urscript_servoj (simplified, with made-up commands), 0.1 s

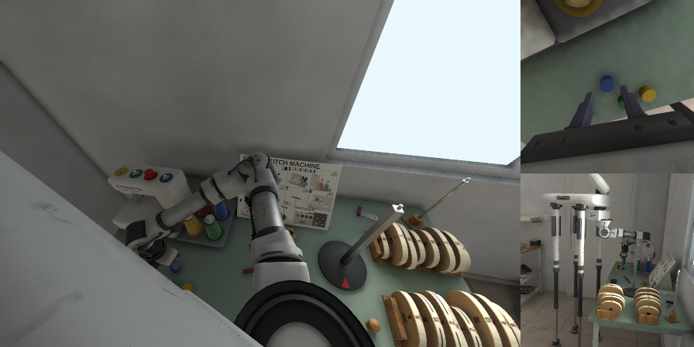R joints -30 87 -110 115 -101 73 136, 264 423 802, -1 0 -100, 19 -98 0, 46. Torso joints 687. Base. Head 29 46. Camera 241 39 1480, 61 33 -72, 48 -88 0
servoj([-0.5184, 1.5167, -1.9193, 2.0047, -1.7644, 1.2707, 2.3721])
rq_move(148)
set_torso([0.687])
set_base([0.000, 0.000, 0.0000])
set_head([0.4990, 0.7983])

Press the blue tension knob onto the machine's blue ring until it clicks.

servoj([-0.5171, 1.5131, -1.9265, 2.0101, -1.7728, 1.2672, 2.3786])
